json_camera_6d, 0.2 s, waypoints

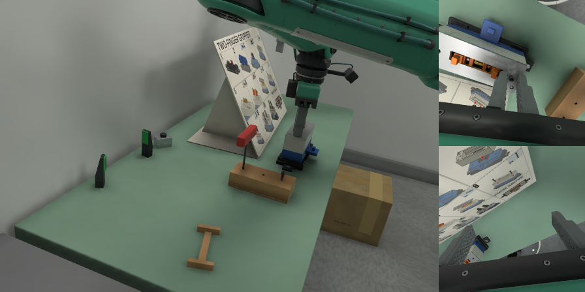R 216 -300 1185, -11 91 41, 67 -23 71, 110. L 188 -40 931, -12 90 41, -18 39 -90, 14. Camera 1217, 12 -91 -41
{"right": {"position": [0.216, -0.300, 1.185], "rotation": [-0.736, -0.351, 0.578, 0.667, -0.233, 0.708], "gripper": 0.110}, "left": {"position": [0.188, -0.040, 0.931], "rotation": [0.977, 0.182, -0.112, -0.177, 0.392, -0.903], "gripper": 0.014}}

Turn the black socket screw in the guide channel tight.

{"right": {"position": [0.216, -0.300, 1.185], "rotation": [-0.737, -0.351, 0.578, 0.667, -0.234, 0.708], "gripper": 0.110}, "left": {"position": [0.187, -0.040, 0.931], "rotation": [0.935, -0.033, 0.354, 0.333, 0.428, -0.840], "gripper": 0.014}}
